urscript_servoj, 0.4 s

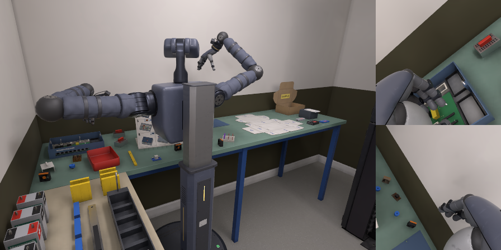R joints 13 109 36 101 124 -93 3, 357 -380 462, 0 0 -100, 91 42 0, 96, tips 15 -12 123, 21 106 124, 4 106 125, -13 107 122, -28 104 102. L joints 64 101 -56 133 79 -61 34, 404 373 183, 0 0 -100, -100 8 0, 21, tips 15 -30 123, 21 -65 125, 4 -68 125, -12 -68 122, -28 -70 109. Torso joints 689. Base. Camera -876 536 547, 81 -51 -31, -53 -85 1
servoj([0.2228, 1.9044, 0.6229, 1.7619, 2.1568, -1.6261, 0.0506]) # right
rq_move(0) # right
set_thumb([0.015, -0.012, 0.123]) # right
set_index([0.021, 0.106, 0.124]) # right
set_middle([0.004, 0.106, 0.125]) # right
set_ring([-0.013, 0.107, 0.122]) # right
set_little([-0.028, 0.104, 0.102]) # right
servoj([1.1124, 1.7654, -0.9778, 2.3239, 1.3859, -1.0577, 0.5907]) # left
rq_move(199) # left
set_thumb([0.015, -0.030, 0.123]) # left
set_index([0.021, -0.065, 0.125]) # left
set_middle([0.004, -0.068, 0.125]) # left
set_ring([-0.012, -0.068, 0.122]) # left
set_little([-0.028, -0.070, 0.109]) # left
set_torso([0.689])
set_base([0.000, 0.000, 0.0000])

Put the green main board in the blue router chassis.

servoj([0.2225, 1.9050, 0.6234, 1.7608, 2.1572, -1.6263, 0.0500]) # right
servoj([0.9886, 1.7554, -1.1651, 2.3403, 1.1018, -0.8522, 0.7385]) # left
rq_move(186) # left
set_thumb([0.015, -0.026, 0.124]) # left
set_index([0.021, -0.067, 0.125]) # left
set_middle([0.004, -0.067, 0.125]) # left
set_base([0.000, 0.000, -0.0001])
